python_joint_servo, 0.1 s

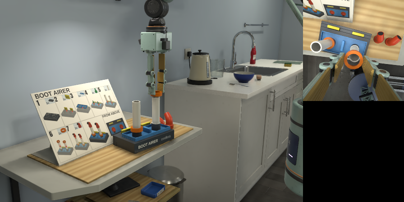R joints 9 30 115 1 35 -160, 691 -96 253, 0 1 -100, -49 -87 -1, 51. Torso joints 179. Base. Camera 486 1211 518, 17 -96 -24, -99 -17 0
arm.servo_j([0.149, 0.516, 2.011, 0.021, 0.613, -2.800])
arm.gripper.move(0.051)
torso.move(0.179)
base.move(0.000, 0.000, 0.000)

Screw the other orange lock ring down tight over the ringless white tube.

arm.servo_j([0.150, 0.536, 2.021, 0.007, 0.589, -2.803])
arm.gripper.move(0.042)
